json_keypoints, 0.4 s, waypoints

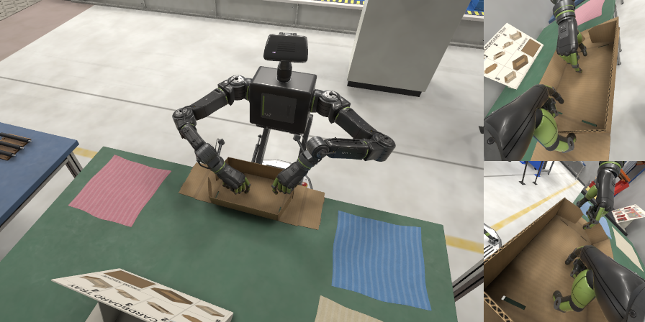R 513 -63 13, 0 2 -100, 0 100 2, 40, tips 15 11 118, 15 87 121, 6 44 74, -10 40 66, -22 39 59. L 484 132 58, -1 0 -100, -69 72 1, 44, tips 13 -7 120, 15 -87 121, 6 -43 74, -10 -40 66, -22 -39 60. Base. Camera 1233 220 1014, -64 -23 -73, -32 95 -2
{"right": {"points": [512.4, -65.2, 132.5, 513.0, -92.9, 12.0, 512.8, -33.3, 13.0], "thumb": [15.4, 10.8, 117.9], "index": [15.0, 87.4, 120.9], "middle": [6.2, 43.6, 74.5], "ring": [-10.0, 40.1, 65.9], "little": [-21.5, 39.0, 59.3]}, "left": {"points": [485.1, 131.9, 177.9, 462.4, 155.4, 58.2, 506.5, 109.5, 57.7], "thumb": [12.7, -6.7, 119.8], "index": [15.5, -87.2, 121.2], "middle": [6.0, -43.4, 74.0], "ring": [-10.1, -40.2, 65.9], "little": [-21.7, -39.1, 59.5]}, "base": [0.0, 0.0, 0.000]}

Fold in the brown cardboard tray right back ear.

{"right": {"points": [513.1, -65.0, 121.4, 512.6, -94.8, 1.7, 512.3, -37.6, 1.2], "thumb": [14.9, 9.5, 117.9], "index": [16.1, 80.2, 121.4], "middle": [6.2, 43.6, 74.6], "ring": [-10.1, 40.2, 65.3], "little": [-21.2, 39.1, 59.3]}, "left": {"points": [488.7, 108.4, 178.5, 468.6, 134.0, 58.7, 508.6, 84.5, 58.4], "thumb": [14.3, -7.7, 119.8], "index": [14.1, -87.2, 121.1], "middle": [5.8, -43.4, 75.0], "ring": [-10.3, -40.6, 66.4], "little": [-22.0, -39.0, 59.7]}, "base": [0.8, 0.0, 0.000]}
